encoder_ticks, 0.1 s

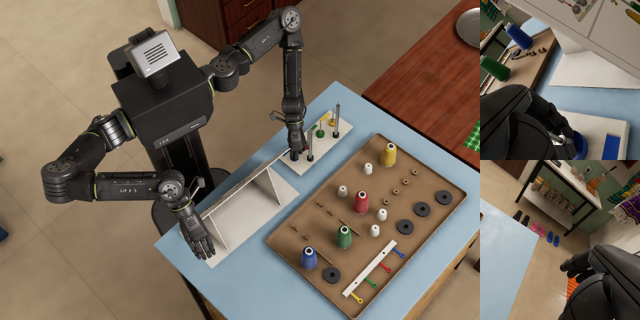R joints 130 37 -115 108 85 -67 71, 534 -118 379, 0 0 -100, 100 0 0, 81, tips 13 -10 103, 18 89 104, 3 90 105, -11 90 102, -24 88 86. L joints 81 111 -134 131 37 -15 20, 252 354 41, 0 0 -100, -90 44 1, 6, tips 12 -29 104, 19 -45 105, 5 -48 105, -8 -36 47, -19 -35 42. Torso joints 722. Base. Camera 1193 -208 1763, -50 19 -84, 50 86 -11
3526,2473,742,3279,3012,1280,2861,81,13,-10,103,18,89,104,3,90,105,-11,90,102,-24,88,86,2969,3309,525,3538,2465,1881,2277,6,12,-29,104,19,-45,105,5,-48,105,-8,-36,47,-19,-35,42,722,0,0,2048

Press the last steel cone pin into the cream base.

3525,2470,742,3276,3013,1280,2860,81,13,-10,103,18,89,104,3,90,105,-11,90,102,-24,88,86,3008,3298,477,3519,2440,1887,2295,0,13,-42,100,19,-41,103,5,-40,101,-8,-36,47,-18,-35,42,721,0,0,2048
